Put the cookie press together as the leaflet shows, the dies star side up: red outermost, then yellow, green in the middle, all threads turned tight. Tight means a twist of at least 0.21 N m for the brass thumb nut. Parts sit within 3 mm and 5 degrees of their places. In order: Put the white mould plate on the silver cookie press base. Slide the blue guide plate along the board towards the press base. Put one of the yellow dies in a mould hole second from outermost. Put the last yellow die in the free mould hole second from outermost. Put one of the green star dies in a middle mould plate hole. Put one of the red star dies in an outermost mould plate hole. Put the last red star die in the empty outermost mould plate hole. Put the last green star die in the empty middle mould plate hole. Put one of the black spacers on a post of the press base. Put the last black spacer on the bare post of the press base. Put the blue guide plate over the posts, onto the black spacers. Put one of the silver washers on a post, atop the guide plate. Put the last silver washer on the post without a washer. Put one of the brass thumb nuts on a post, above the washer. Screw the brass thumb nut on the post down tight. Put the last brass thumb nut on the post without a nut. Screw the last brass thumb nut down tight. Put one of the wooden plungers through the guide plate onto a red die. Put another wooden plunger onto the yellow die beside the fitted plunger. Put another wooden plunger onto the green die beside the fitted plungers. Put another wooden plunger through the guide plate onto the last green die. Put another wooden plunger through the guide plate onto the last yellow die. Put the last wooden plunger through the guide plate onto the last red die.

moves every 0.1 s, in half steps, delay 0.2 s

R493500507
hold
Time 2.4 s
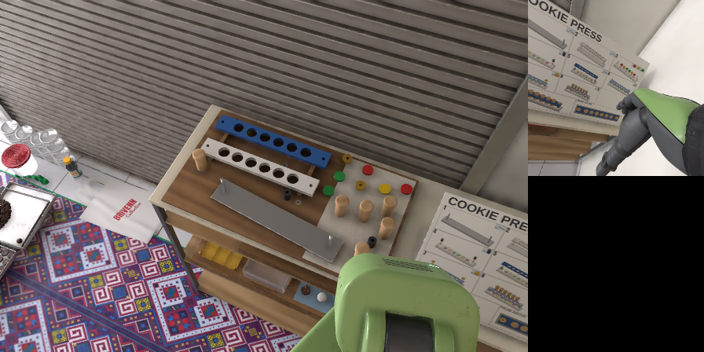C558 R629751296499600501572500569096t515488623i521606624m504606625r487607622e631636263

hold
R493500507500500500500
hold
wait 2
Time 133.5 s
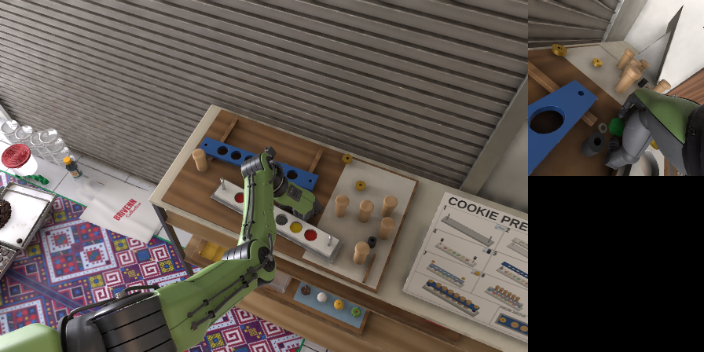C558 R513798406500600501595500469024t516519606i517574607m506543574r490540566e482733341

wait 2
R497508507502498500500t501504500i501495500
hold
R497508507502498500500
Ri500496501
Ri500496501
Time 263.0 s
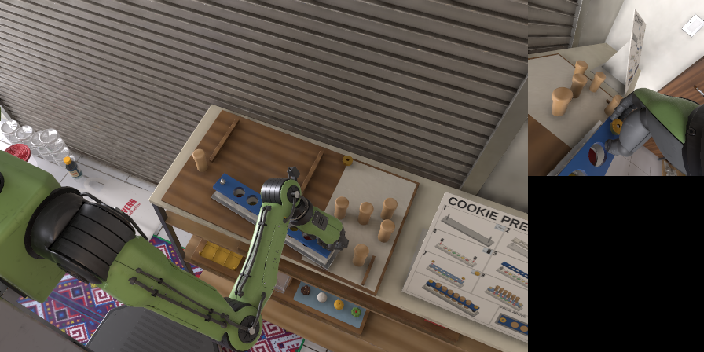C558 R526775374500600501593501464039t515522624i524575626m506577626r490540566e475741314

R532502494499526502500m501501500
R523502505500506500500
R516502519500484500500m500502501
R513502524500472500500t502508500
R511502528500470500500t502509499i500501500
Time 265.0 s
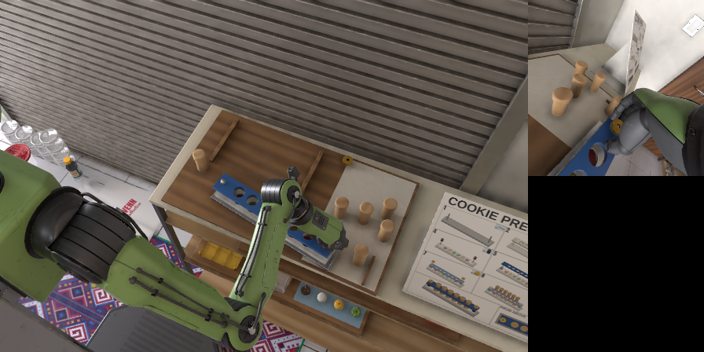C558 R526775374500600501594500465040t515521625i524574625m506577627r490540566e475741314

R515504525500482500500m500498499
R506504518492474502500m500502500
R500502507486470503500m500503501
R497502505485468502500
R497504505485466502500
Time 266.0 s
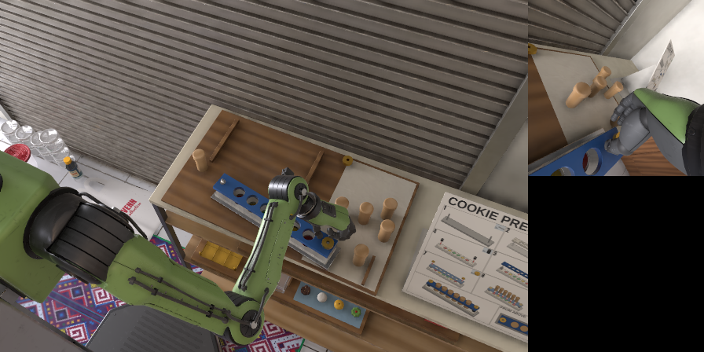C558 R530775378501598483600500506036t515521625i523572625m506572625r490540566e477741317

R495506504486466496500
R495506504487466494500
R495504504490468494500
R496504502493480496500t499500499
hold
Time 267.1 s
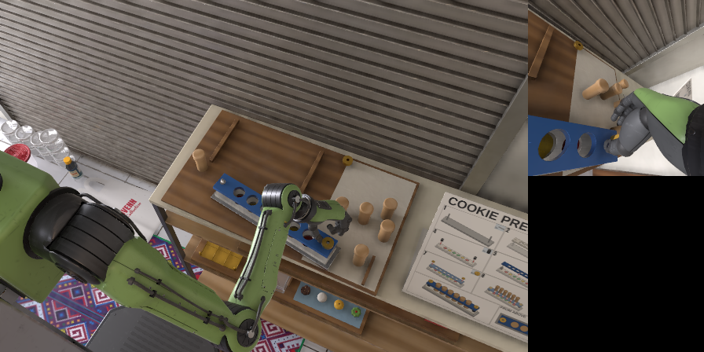C558 R530775379516594470589500546036t517521624i523572625m506572625r490540566e475741312

R492502486500508500500
R496502488502512501500t501500500
R500502488502514501500
hold
R499504497
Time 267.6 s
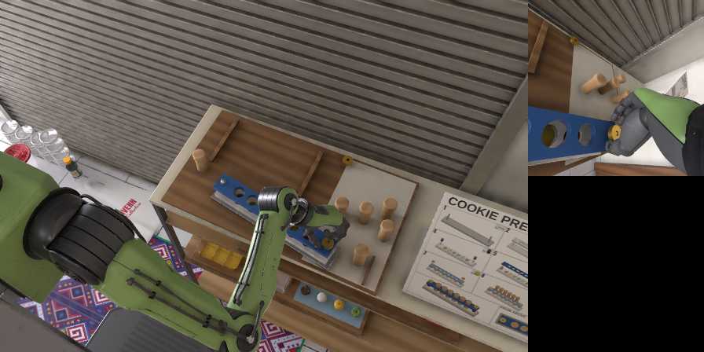C558 R528775375514594470592500540036t514521624i523572625m506572625r490540566e475740309

hold
hold
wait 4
R501504503
hold
hold
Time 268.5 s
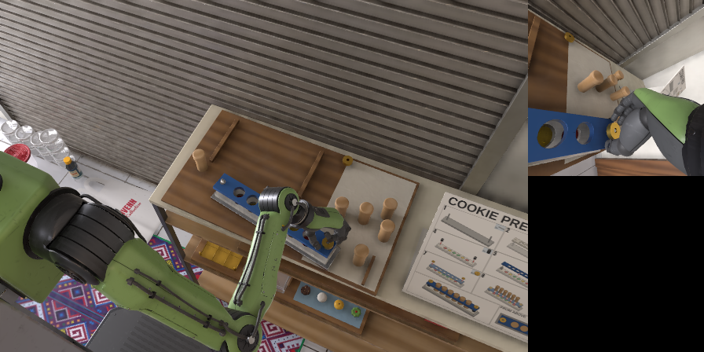C558 R528775373512594469593500537036t515521624i523572625m506572625r490540566e476740309

hold
Rt500505500i500496500m500495500
hold
Rt500505500i500496500m500495500
Rt500504500i500496500m500495500
Rt500499500i500496500m500495500
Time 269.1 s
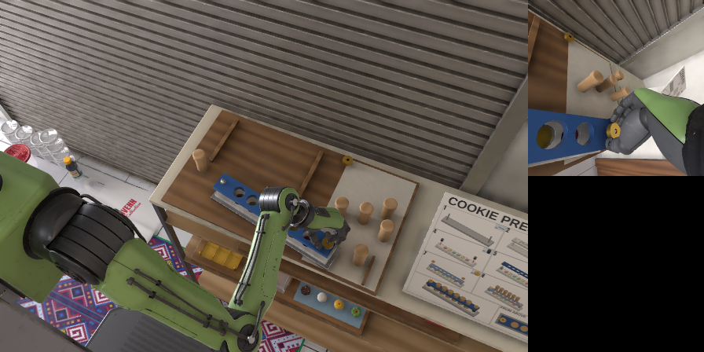C558 R528775374512594469593500537028t515525624i523568625m506568625r490540566e476740309

Ri500496500m500495500
Ri500496500m500501500
Ri500496500
Rt500505499i500499500m500497499
Rt501513497i499496498m500492497r500500498
Rt501514497i499495498r500500497
Rt501515496i499493498m500492497r500500497
R497502501502508501500t501515496m499492497r500500497
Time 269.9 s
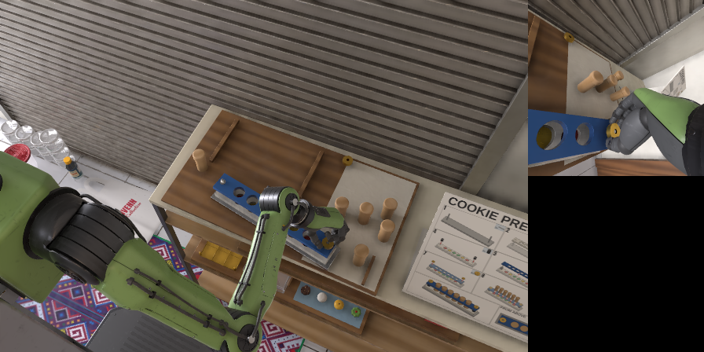C558 R528775374512594469593500537022t515526624i523563625m506564625r490540565e476740309

R497502501508522502500r500500497
R500502500510530503500t501515496i499492498m499490497r500500497
R498502499512532503500t502518495i499491497m500489496r500500497
R498502499512532503500t504520494m500488496r500501497
R499502497511532502500t505521494i498491497m499487495
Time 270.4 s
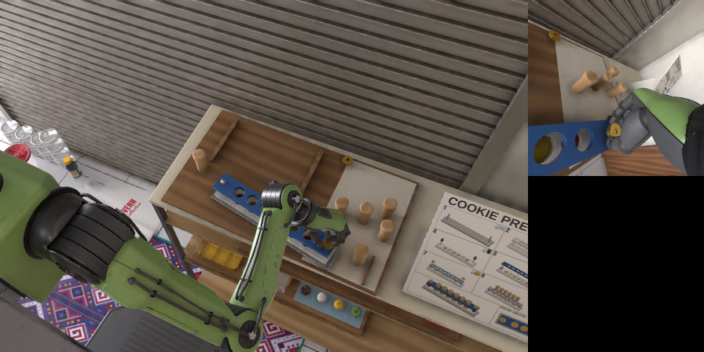C558 R528775374506596473598500522021t513527624i524562625m506564625r490540560e476740311

R497502498512532500500m499487495r500501498
R497504498512532500500r500501498
R497504498512532500500
R497502498513532498500
R497504498514532497500r500501500
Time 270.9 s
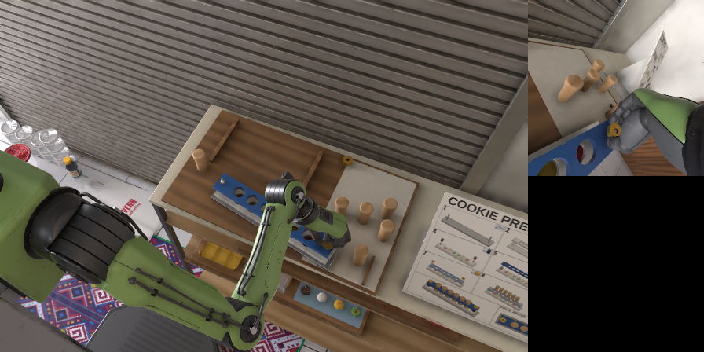C558 R528775374499599484600500492020t513528624i524562625m506565625r490542556e477740314

R497504498514532497500
R495504497515532495500
R495504497516530493500
R495504497519528493500t507520494
R492504498520528491500
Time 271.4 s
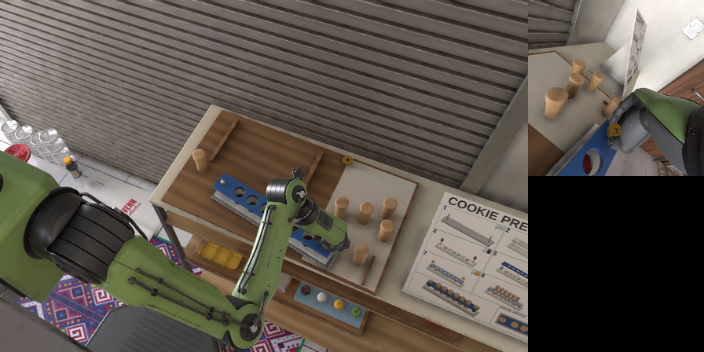C558 R529775373500600499593500464020t512528624i524562625m507565625r490543556e477740315

R492504498522524490500
R493506496524516487500t508520494m499485494
R492504498522510487500
hold
hold
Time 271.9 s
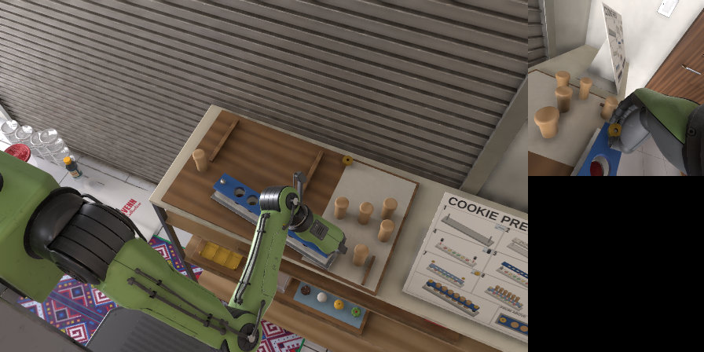C558 R528775373511598518585500447021t513529624i524562625m507566625r490543556e476740310

R495504501t509520493
hold
Rt505510497i499495498m499492497
Rt499500500i500499500m500499500
Rt499499500i500501500m500501500
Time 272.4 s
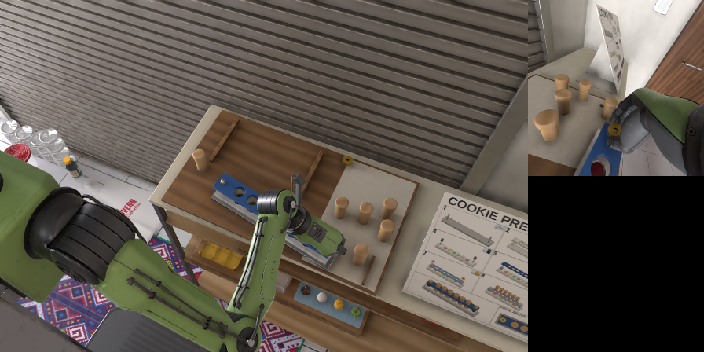C558 R528775373513597520584500446021t514529624i524562625m507566625r490543556e475740308

Rt499497500i500503500m500502500
Rt500496500i499504500m500503500
Rt501494500i499507499m500505499r500499502
Ri499507500m499505500r500499505
Rt502498501m499502500r500499505
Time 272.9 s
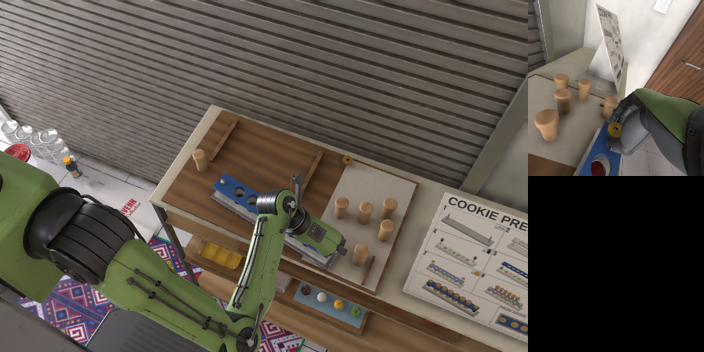C558 R528775373513597520584500446029t513525624i524567626m507570626r490543556e475740308

Ri500501500m499499500r500499506
Rt501500500r500499505
Rm500499500r500499504
hold
R500502504490494505500
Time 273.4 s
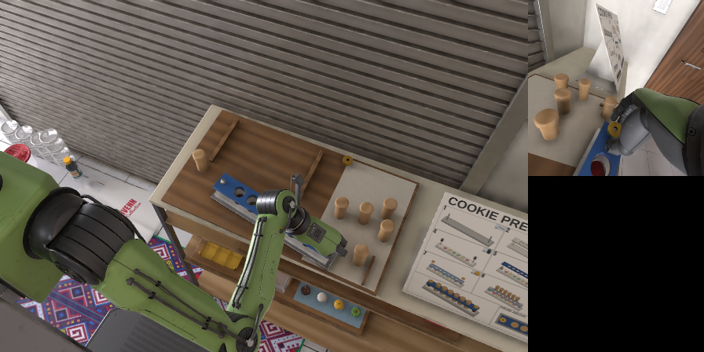C558 R528775373513597520584500446036t515522624i523572625m506572625r490541565e475740308

R503502507472482516500
R504502509462468519500
R502502508465458516500
R501502505470450510500
R500502504475446506500
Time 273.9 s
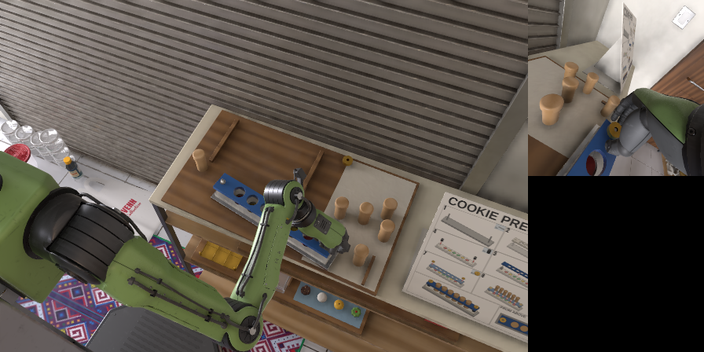C558 R528775373501600501592500461036t515521624i523572625m506572625r490540566e476740314

R497504505475444503500
R496504507476444502500
R496504507478444498500
R495504504480442495500
R493504503484456495500
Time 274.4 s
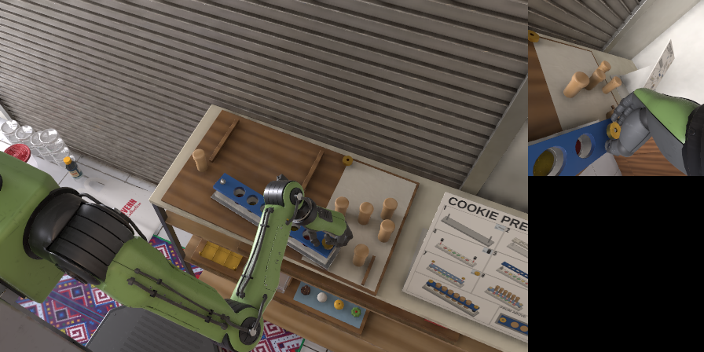C558 R528775373503597476599500512036t515521624i523572625m506572625r490540566e476740313

R496504502492480498500
hold
hold
hold
hold
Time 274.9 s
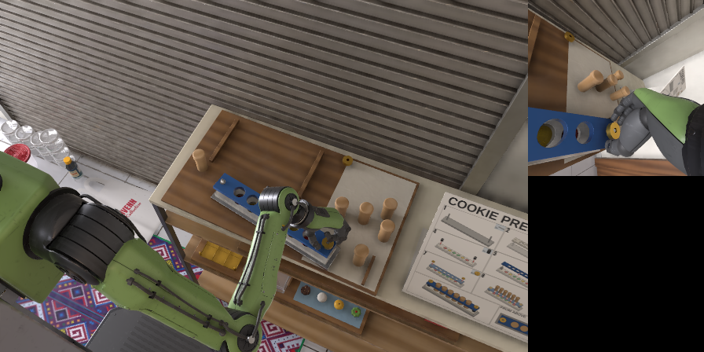C558 R528775373512594469593500537036t515521624i523572625m506572625r490540566e476740309

Rt500503500i500497500m500496500
Rt500504500i500496500m500495500
Rt500504500i500496500m500495500
Rt500504500i500496500m500495500
Rt500503500i500496500m500495500
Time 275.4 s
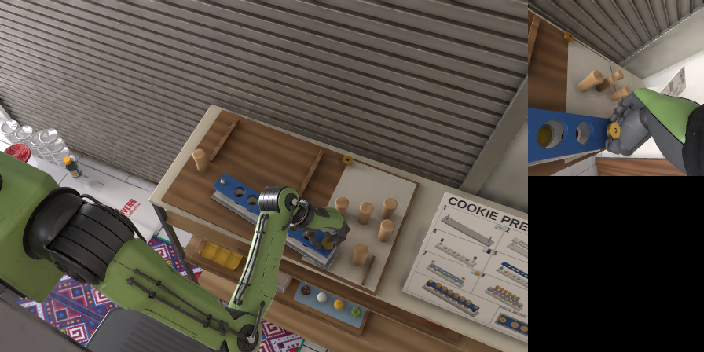C558 R528775373512594469593500537029t515524624i523569625m506568625r490540566e476740309

Rt500503500i500496500m500500499
Rt500499500i500496500m500501499
Rt500504499i500499500m500496499
Rt501513497i499496499m500491498r500500498
Rt501512497i499495498r500500497
R497504501500502500500t501513497i499494498
R499504502506514501500t501514496i499493498m499491497r500500497
R500502500510526503500t501515496r500500497
R500502500510530503500t503518495i499492498m499489496
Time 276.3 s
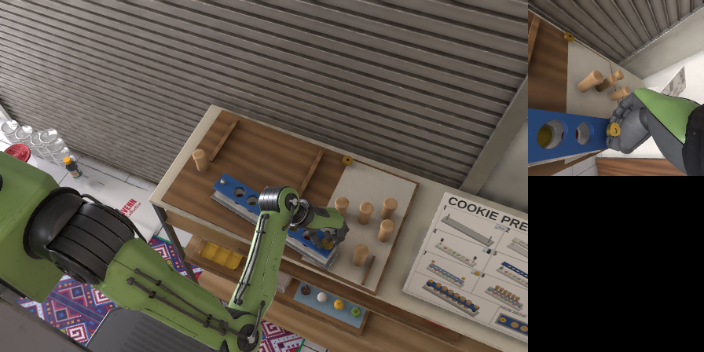C558 R528775374512594469593500536022t515528624i524565625m507566625r490540563e476740309

R500502500512532503500t504520494i499491497m500488495r500500497
R499502497513532501500t505521493m500487495
R499502497512532500500r500501497
R498502499512532500500t507520493
R498502499512532500500
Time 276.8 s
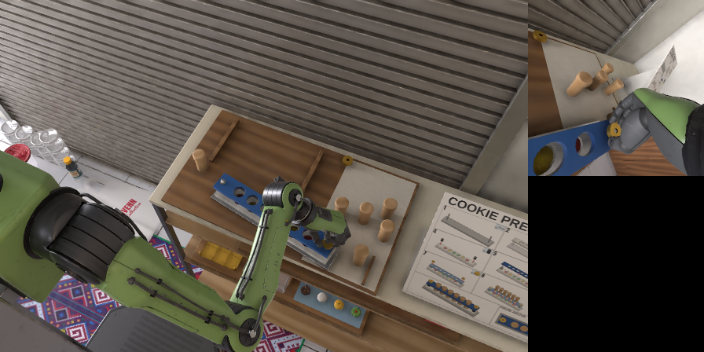C558 R528775374503597478599500510021t512529624i525563625m506566625r490540559e476740312

R498502499512532500500t510520494r500501499
R500502500513532498500
R499502502514532497500
R497500501515532495500t512520494i497491497r500501499
R497502501515532495500
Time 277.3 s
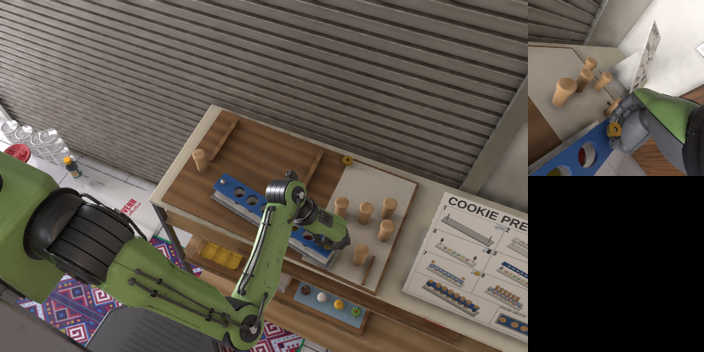C558 R528775373498599490598500480020t510530623i525564625m507565625r490542556e477740315

R497502501516530493500t514519494m499487495
R497502501520528491500
R497502501522524487500t515520494i498490497
R496502500524518487500
R495502501525514485500t517520493
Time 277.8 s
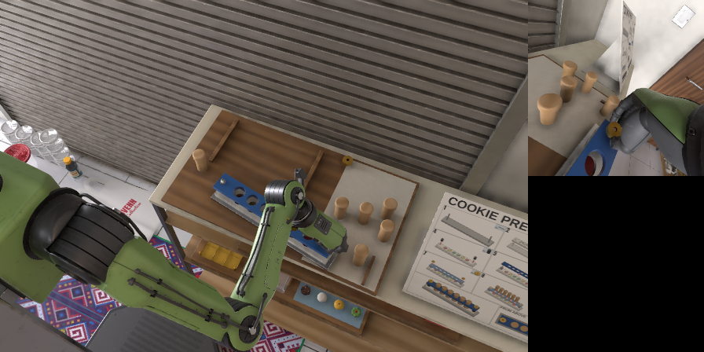C558 R528775373503600505589500454020t509530623i524564625m507565625r490543555e476741314

R498502503517508492500
hold
hold
R500502507t511515496i498491498m499490496
Rt505505499i499497499m499496499
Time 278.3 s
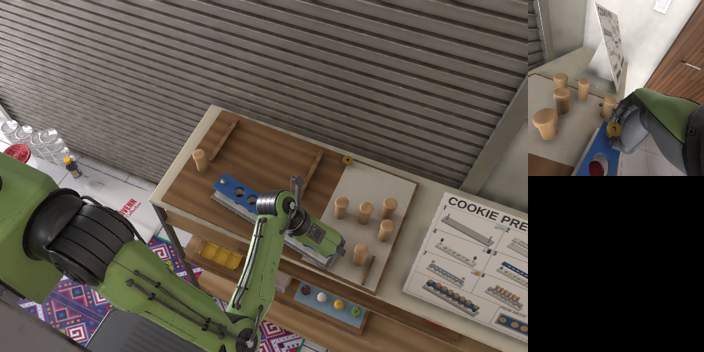C558 R528775372513597520584500446020t510530623i524565625m507565625r490543555e475740307

Rt500499500i500501500m500501500
Rt501498500i500502500m500502500
Rt501497500i500503500m501503500
Rt501496500i500504500m500503500
Rt503494501i500505500m500504500r500498504
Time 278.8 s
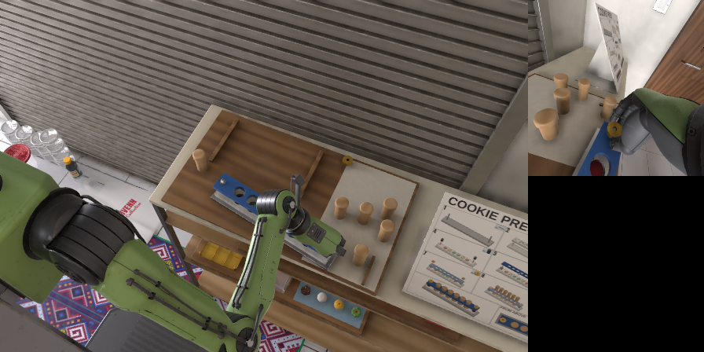C558 R528775373513597520584500445024t509528623i524567625m507568626r490543555e475740308

Rt504495501i500503500r500499505
Rt504497501r500500507
Rm499500500r500499506
hold
Rt501500500r500499503
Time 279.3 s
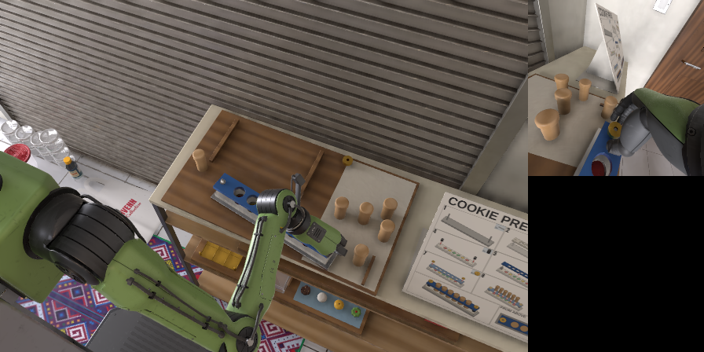C558 R528775373513597520584500445036t513522624i524572625m507573626r490542561e475740308

hold
hold
R499484502500508500500t500498500i499502500m500501500
R498466503500518500500
R497458505500520500500
R495462504500518500500
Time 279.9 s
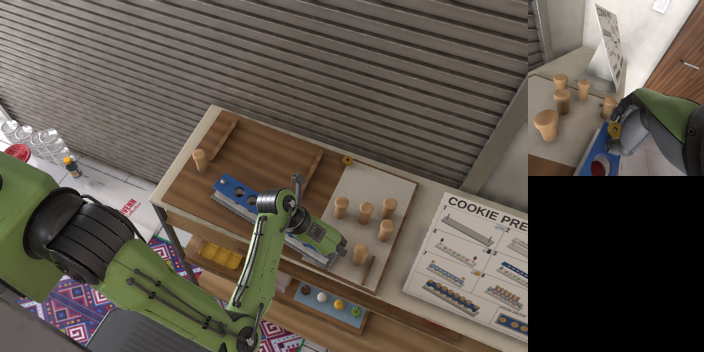C558 R528773373513597520582500443036t515521624i524572625m506573626r490541566e476740309

R497478501
R499494502500504500500
hold
hold
B500500501
